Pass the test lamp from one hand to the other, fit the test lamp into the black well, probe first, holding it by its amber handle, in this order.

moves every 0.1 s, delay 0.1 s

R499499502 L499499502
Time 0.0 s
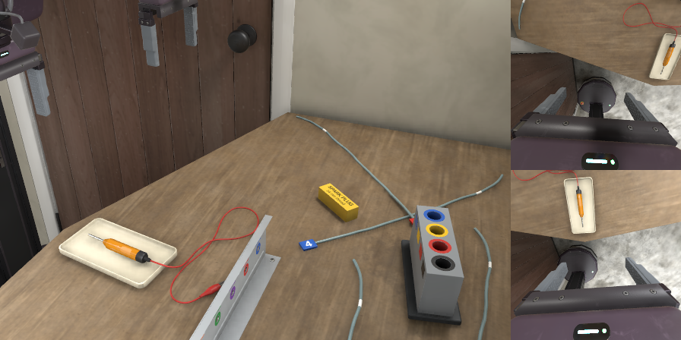C532 R414591418500600500453500412110e341501412 L463587485500600500453500412110e449503558

B501497502
B505490508
B511480516
B516470524
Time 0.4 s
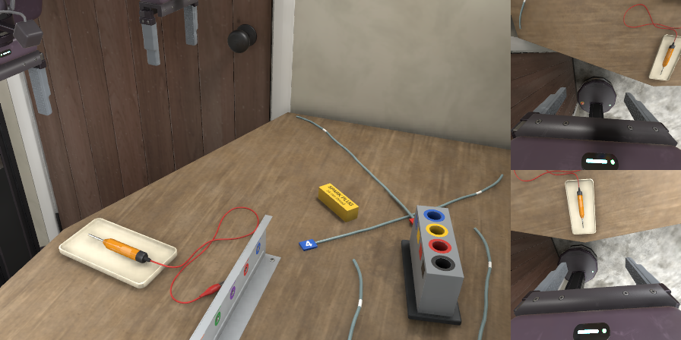C532 R416590417500600500455500410110e344501407 L464587485500600500455500410110e448503555

B521462531
B525456536
R499500499 L499500499 B528451540
B530447543
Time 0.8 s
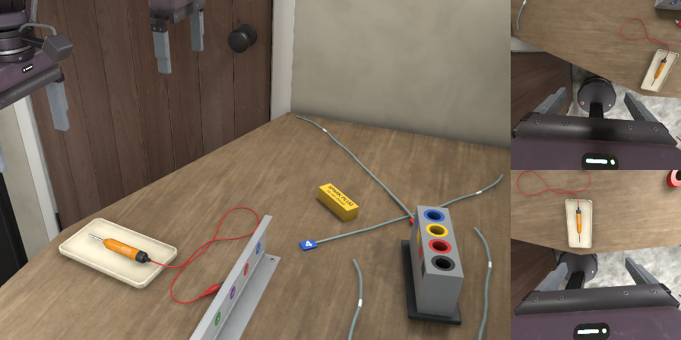C532 R430591402500600500465500406110e359501386 L470587475500600500465500406110e446503544

B531446544
B530447544
B529449542
B527452539
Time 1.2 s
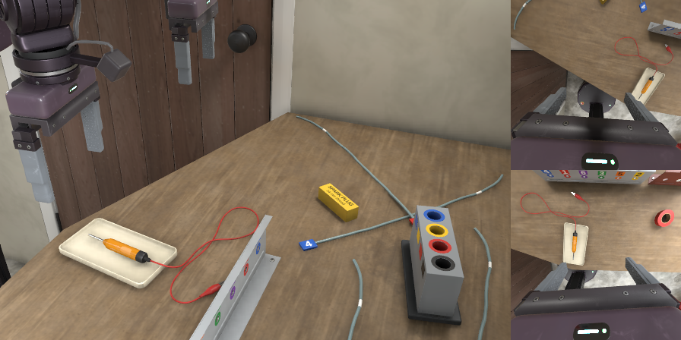C532 R448591387500600501478501402110e380501362 L478587465500600500478500402110e445503531

B523458534
B519466528
B514474521
B509483513
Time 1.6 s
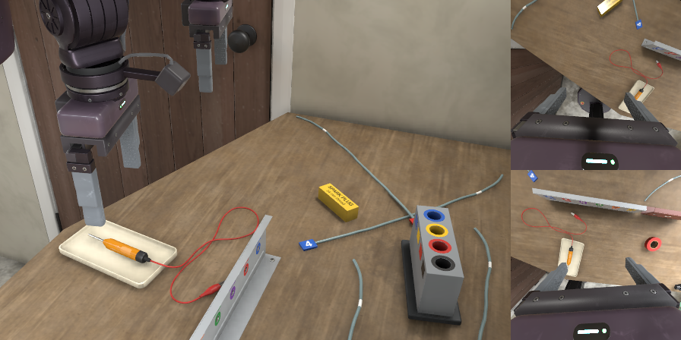C532 R462591379500600501487501401110e396500348 L485587459500600500487500401110e446503523

B504493506
hold
hold
hold
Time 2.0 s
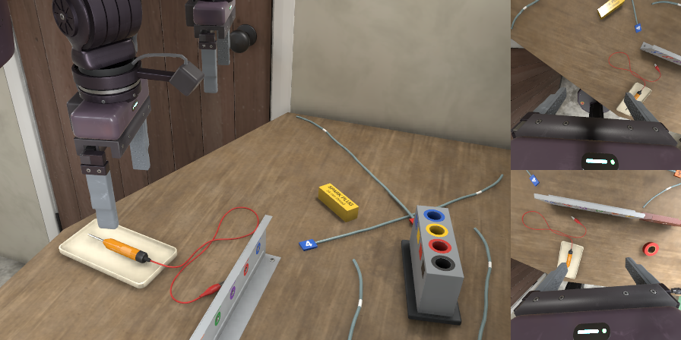C532 R463591379500600500488500401110e398500347 L485587459500600500488500401110e446503522

hold
hold
hold
hold
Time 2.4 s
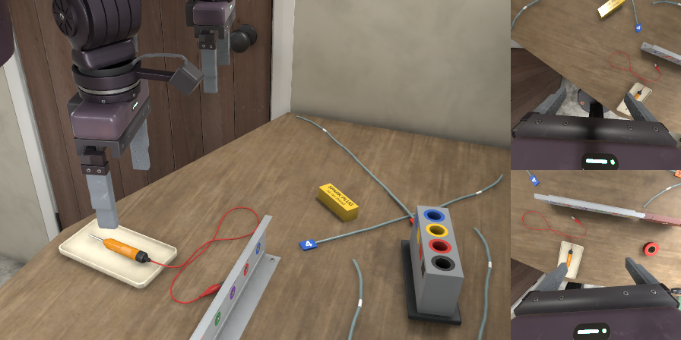C532 R463591378500600501488501401110e398501347 L485587458500600500488500401110e446503521

hold
L490500493501503501460e499497489
L482503483501506502460e497493479
L475508475502508503460e499497475
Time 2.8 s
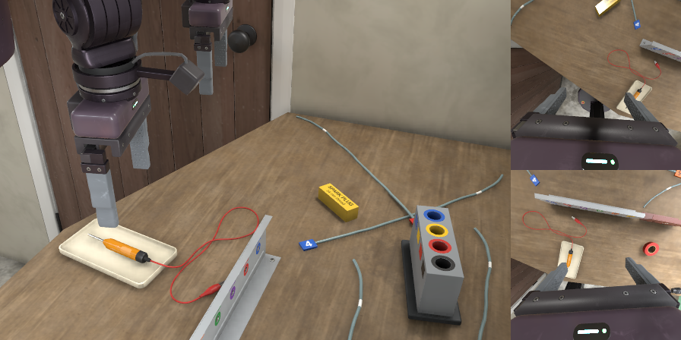C532 R463591379500600500488500401110e398501346 L482588455498600501484501401110e445501517

L471512470502508503500e502503473
L469517468501508503500
L469521469500508502460
L470524470500507502460
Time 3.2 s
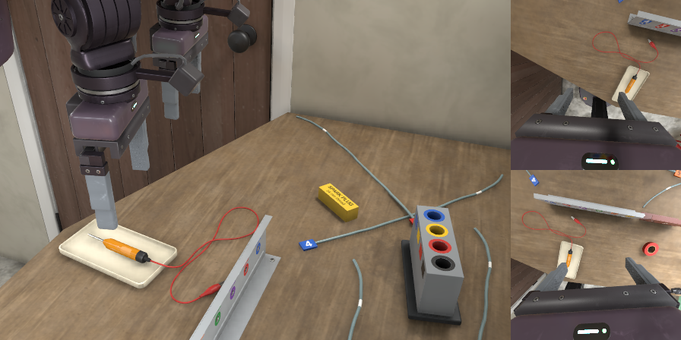C532 R463591378500600500488500401110e398501346 L469595440495600504471503404070e447504506

L471527471500507502466
L473529472499506501500
L473531472499506501500
L475532474499506500500
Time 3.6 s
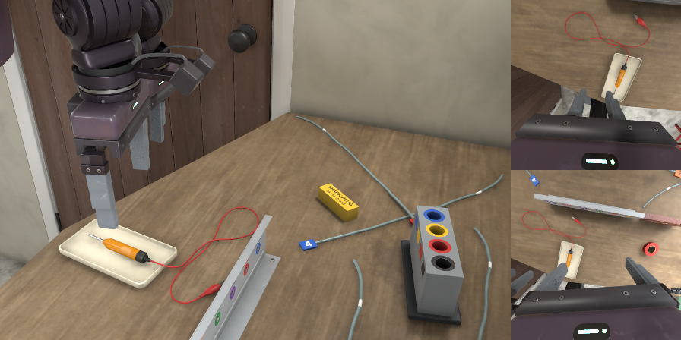C532 R463591378500600500488500401110e398501347 L457609427492600505462502408036e448513493

L476533476499506500500
L478532478499506500500e500530476
L482530481498506500500e501534480
L486524487499504500500e500526486
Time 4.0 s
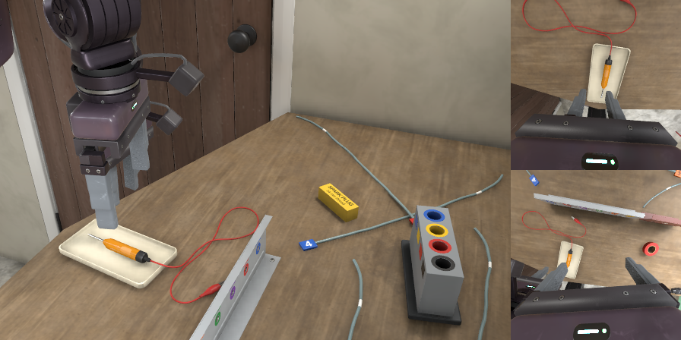C532 R463591378500600500488500401110e398501347 L448623417493600504453500412036e448525483

L491517492499503500500e498515489
L495509497
hold
L499499501
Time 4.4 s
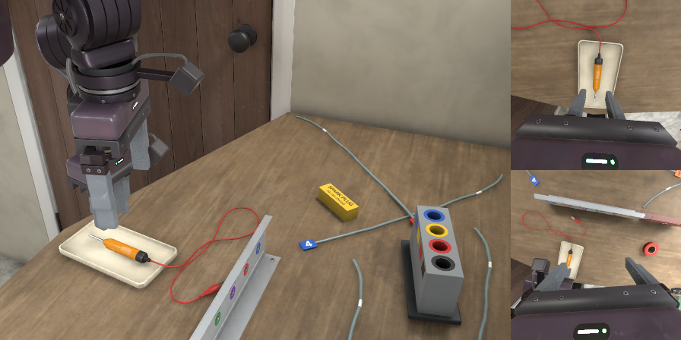C532 R463591378500600500488500401110e398500347 L445628414493600504451500413036e447529480

L499499501
hold
hold
L498499502
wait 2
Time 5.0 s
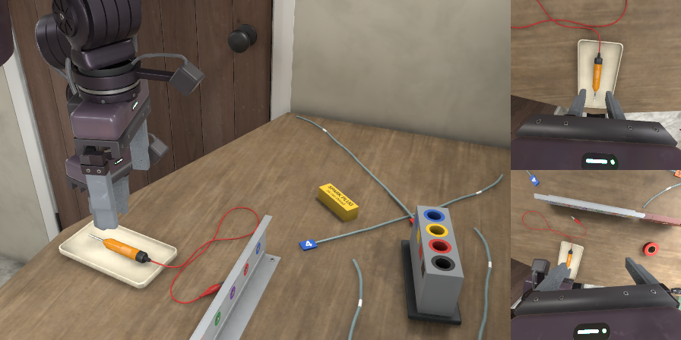C532 R463591378500600500488500401110e398501347 L445628414493600504451500413036e447529480

L499499502
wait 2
L499510501e500510497
L499521500500500499500e501521496
L498526501e501527496
